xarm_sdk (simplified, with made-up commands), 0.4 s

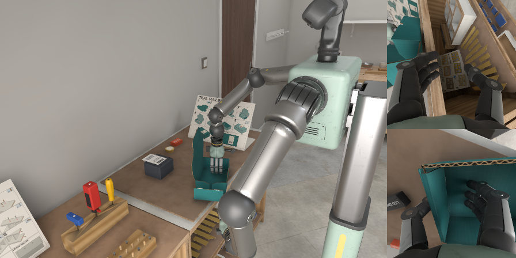R 530 -85 853, 4 -10 -99, -42 90 -10, 52, tips 0 -35 145, 23 37 147, 0 35 147, -23 34 146. L 339 178 776, 60 -72 -35, -23 26 -94, 51, tips 0 35 145, 23 -33 147, 0 -33 147, -23 -33 146. Base. Camera -132 1039 1654, 54 -74 -40, -82 -57 -3
right.set_servo_cartesian([529.7, -84.9, 853.1, -174.1, -0.4, -155.2])
right.set_gripper_position(347)
right.move_thumb(0.0, -34.6, 145.2)
right.move_index(23.0, 37.1, 146.5)
right.move_middle(0.0, 34.6, 146.6)
right.move_ring(-23.0, 34.3, 146.5)
left.set_servo_cartesian([339.2, 177.8, 776.0, -110.2, -0.6, -140.0])
left.set_gripper_position(341)
left.move_thumb(0.0, 34.9, 144.8)
left.move_index(23.0, -33.1, 146.8)
left.move_middle(0.0, -33.4, 146.6)
left.move_ring(-23.0, -32.9, 146.5)
base.move(0.0, 0.0, 0.0)

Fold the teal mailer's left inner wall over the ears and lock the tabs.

right.set_servo_cartesian([529.8, -89.4, 842.5, -172.4, -0.5, -155.3])
right.set_gripper_position(378)
right.move_thumb(0.0, -34.5, 145.2)
right.move_index(23.0, 32.1, 147.5)
right.move_middle(0.0, 39.6, 147.6)
right.move_ring(-23.0, 35.7, 147.5)
left.set_servo_cartesian([352.5, 153.5, 772.3, -110.4, -0.6, -140.0])
left.set_gripper_position(344)
left.move_thumb(0.0, 34.5, 145.3)
left.move_index(23.0, -33.0, 146.8)
left.move_middle(0.0, -33.5, 146.7)
left.move_ring(-23.0, -33.5, 146.2)
base.move(0.1, 0.0, 0.0)
